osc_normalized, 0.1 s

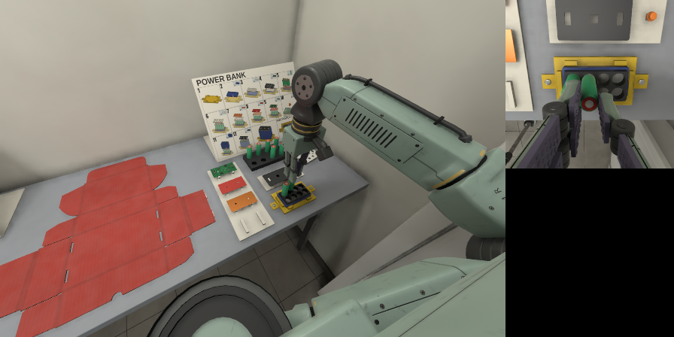R 509 -274 114, 1 -1 -100, 8 -100 1, 16. Base. Head -22 46. Camera 230 -31 489, 65 -26 -72, -38 -93 0

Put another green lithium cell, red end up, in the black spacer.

[-0.004, -0.005, -0.004, 0.000, 0.000, 0.000, 0.82, 0.000, 0.000, 0.000, 0.000, 0.000]
